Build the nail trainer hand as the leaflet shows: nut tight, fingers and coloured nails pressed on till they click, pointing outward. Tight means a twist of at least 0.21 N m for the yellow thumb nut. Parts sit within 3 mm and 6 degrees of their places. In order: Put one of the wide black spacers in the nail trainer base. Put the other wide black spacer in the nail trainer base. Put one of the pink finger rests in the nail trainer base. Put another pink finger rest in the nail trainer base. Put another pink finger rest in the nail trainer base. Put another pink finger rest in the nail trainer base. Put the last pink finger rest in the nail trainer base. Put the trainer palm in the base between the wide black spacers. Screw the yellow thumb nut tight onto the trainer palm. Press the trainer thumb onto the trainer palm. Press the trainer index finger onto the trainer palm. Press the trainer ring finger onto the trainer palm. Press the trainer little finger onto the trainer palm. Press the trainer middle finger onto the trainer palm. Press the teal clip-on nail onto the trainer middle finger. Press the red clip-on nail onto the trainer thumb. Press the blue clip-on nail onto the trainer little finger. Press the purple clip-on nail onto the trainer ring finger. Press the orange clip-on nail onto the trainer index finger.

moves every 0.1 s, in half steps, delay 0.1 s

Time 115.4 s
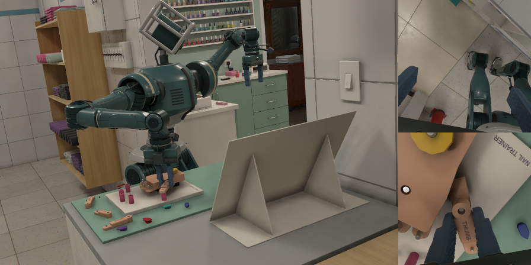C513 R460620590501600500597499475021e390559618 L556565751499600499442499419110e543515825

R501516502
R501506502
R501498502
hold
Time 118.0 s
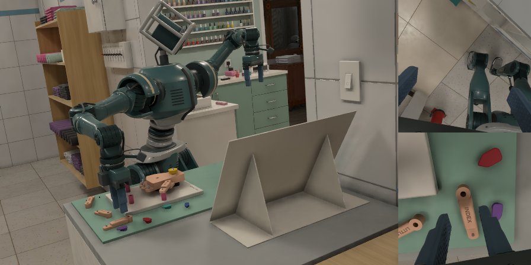C513 R428620549500600501556500417035e394560616 L556565751499600499442499419110e543515825

hold
hold
R500510500
R502520499
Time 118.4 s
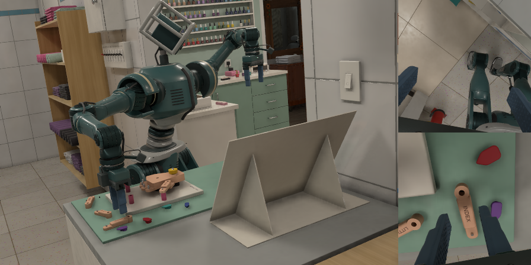C513 R428620549500600500556500417035e394560616 L556565751499600499442499419110e543515825

R502532499
R500538500
R500534500
R502524499500502500500
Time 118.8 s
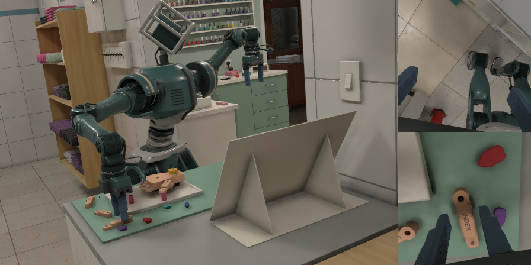C513 R428627549500600500556500417035e395562616 L556565751499600499442499419110e543515825

R500512500
hold
hold
R500500500500500500465
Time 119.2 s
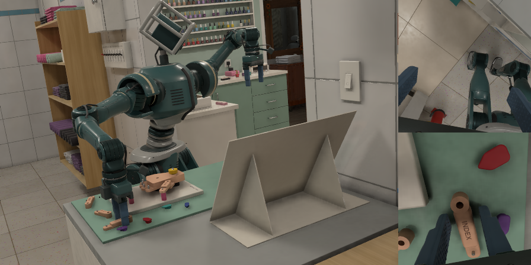C513 R428630549500600500555500417035e395562616 L556565751499600499442499419110e543515825

hold
hold
hold
hold
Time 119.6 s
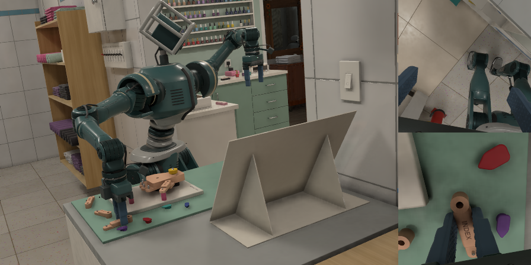C513 R428630549500600500555500417019e395562616 L556565751499600499442499419110e543515825

hold
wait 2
R500482500
R502462508500498500500
R511446538500496500500
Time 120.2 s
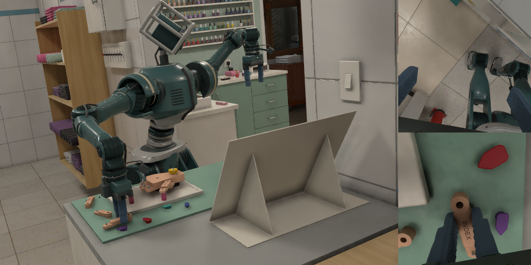C513 R429626550500600500556500417018e394561616 L556565751499600500442499419110e543515825

R523440573500494500500
R530446600500492500500
R536456612500492500500
R537466614502490499500
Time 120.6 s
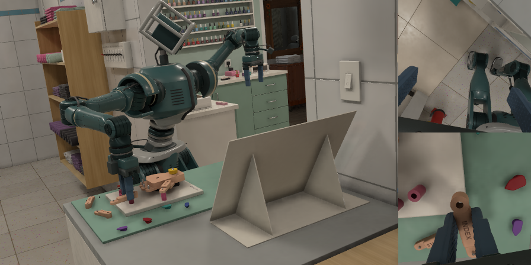C513 R435614569500600499560499420018e382553624 L556565751499600500442499419110e543515825

R534476607504490499500
R525494580502494499500
R516510549
R508510523502498499500
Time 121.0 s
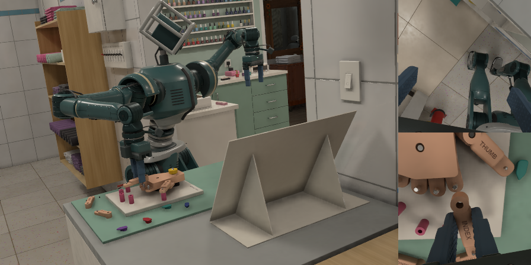C513 R440612587500600499564499423018e377549628 L556565751499600500442499419110e543515825

R504504507
hold
hold
R500514500502502499500
